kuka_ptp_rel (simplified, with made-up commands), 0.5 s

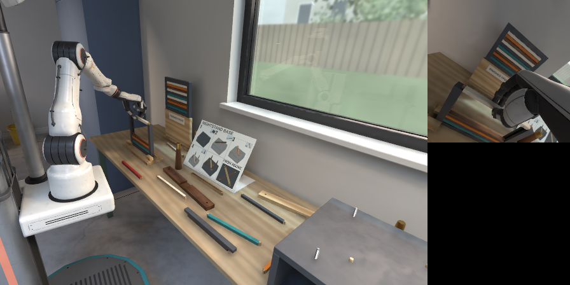R joints -66 22 97 -77 58 82, 474 542 1015, 24 2 -97, 96 10 24, 7, tips 20 53 175, 33 81 177, 9 83 177, -15 61 79, -31 59 72. Torso joints 499. Base. Camera 71 -948 1461, 52 77 -38, 84 -54 5

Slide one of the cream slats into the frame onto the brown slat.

PTP_REL {A1 3.01, A2 1.84, A3 -5.77, A4 12.59, A5 0.63, A6 -13.20}
GRIP(0.0)
